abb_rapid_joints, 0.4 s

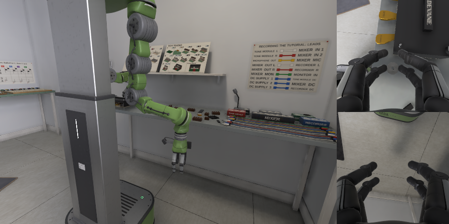R joints 101 -11 -10 105 149 102 35, 36 -435 660, 0 0 -100, 98 22 0, 60, tips 18 -38 147, 18 38 147, -18 38 147, -18 -38 147. L joints -9 -15 69 45 96 133 -44, 488 273 889, -4 56 -82, 100 6 0, 18, tips 18 17 146, 18 -17 146, -18 -19 147, -18 19 147. Torso joints 727. Base. Camera -608 -677 1107, 87 42 -24, 44 -90 2
T_ROB_R: MoveAbsJ [100.9,-11.0,-9.9,105.1,148.7,101.5,35.1], vmax, fine, tool0;
T_ROB_R: g_MoveTo 60.0;
T_ROB_R: Set_thumb [18.4,-38.1,146.6];
T_ROB_R: Set_index [18.4,37.9,146.8];
T_ROB_R: Set_middle [-18.4,37.9,146.8];
T_ROB_R: Set_ring [-18.4,-37.9,146.8];
T_ROB_L: MoveAbsJ [-9.0,-14.7,69.4,44.6,96.4,132.7,-43.8], vmax, fine, tool0;
T_ROB_L: g_MoveTo 18.4;
T_ROB_L: Set_thumb [18.2,17.0,146.4];
T_ROB_L: Set_index [18.4,-17.5,146.5];
T_ROB_L: Set_middle [-18.4,-19.3,146.8];
T_ROB_L: Set_ring [-18.4,19.2,147.0];
Set_torso [727.0];
Set_base [0.0,0.0,0.0];

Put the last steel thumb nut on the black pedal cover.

T_ROB_R: Set_thumb [18.4,-38.6,146.6];
T_ROB_R: Set_index [18.4,38.2,146.8];
T_ROB_R: Set_middle [-18.4,38.2,146.8];
T_ROB_R: Set_ring [-18.4,-38.2,146.8];
T_ROB_L: MoveAbsJ [-1.3,-14.8,69.5,47.4,100.4,125.1,-50.1], vmax, fine, tool0;
T_ROB_L: g_MoveTo 18.7;
T_ROB_L: Set_thumb [18.2,17.1,146.4];
T_ROB_L: Set_index [18.4,-17.8,146.6];
T_ROB_L: Set_middle [-18.4,-7.7,143.2];
T_ROB_L: Set_ring [-18.4,7.8,143.9];
